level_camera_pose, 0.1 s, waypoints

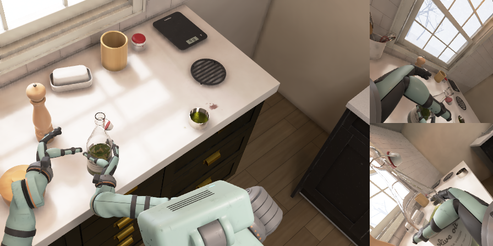R -132 1235 829, -65 -4 76, 75 6 65, 78, tips 10 -9 103, 18 82 105, 3 80 106. L -195 1034 710, 73 18 66, 68 -17 -71, 81, tips 13 10 103, 18 -89 104, 3 -90 105. Camera 1376, 10 79 61, 99 -12 0
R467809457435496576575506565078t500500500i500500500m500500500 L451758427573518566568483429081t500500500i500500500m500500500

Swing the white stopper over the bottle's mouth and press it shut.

R465813456434497575575503566062t503537502i500476501m500479497 L451768436568523570574481435081
